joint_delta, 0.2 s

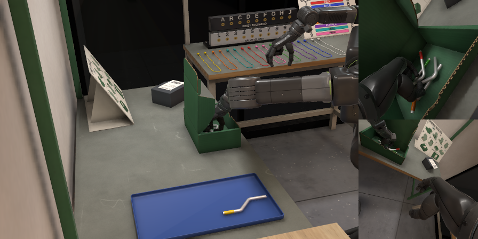R joints 64 98 -55 131 88 -58 17, 351 -347 1050, 0 0 -100, 94 35 0, 60, tips 15 9 124, 23 84 125, 7 84 125, -10 40 66, -21 39 60. L joints 86 14 -110 86 47 -69 98, 544 24 862, 0 0 -100, -98 -18 0, 7, tips 19 -30 105, 18 -60 107, 7 -45 62, -10 -43 56, -22 -42 51. Torso joints 320. Base. Camera 38 1392 1646, 38 -81 -44, -92 -40 -6

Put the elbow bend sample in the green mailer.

Rt500499500i500501500m500500500r500500500l500500499 L500499500500499500501501t500501500i500500500m500500500r500500500l501500500 B500500500
